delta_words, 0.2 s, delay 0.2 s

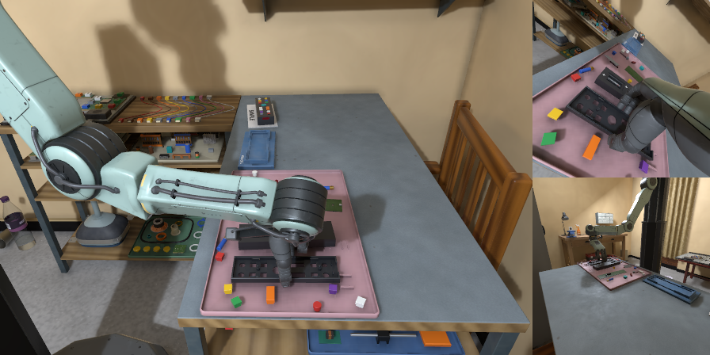R 21 530 533, 0 100 0, 3 0 100, 57, tips 20 18 148, 30 94 150, 8 94 150, -14 48 75. Camera 1359, -2 52 85, 100 3 0

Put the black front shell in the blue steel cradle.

R left 4 up 38 away 33 tipaway 1 cw 5 close 15t501520497i499489499m500489498r500501496
